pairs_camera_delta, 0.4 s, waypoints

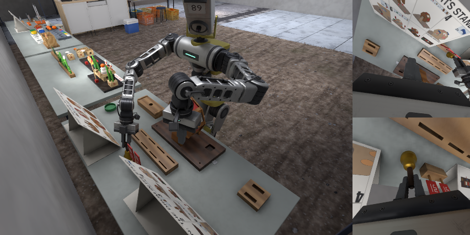R -253 141 958, -8 96 25, 98 13 -17, 15. L 19 76 648, 2 77 64, -87 -30 38, 0. Base. Camera 800, -1 -78 -63

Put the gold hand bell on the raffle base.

R: position x=+4 y=-13 z=-3 rotation rx=+0.5 ry=-2.4 rz=-1.7 grip=-15 | L: grip=+1 | base forward=+0 left=+0 turn_left=+0.0
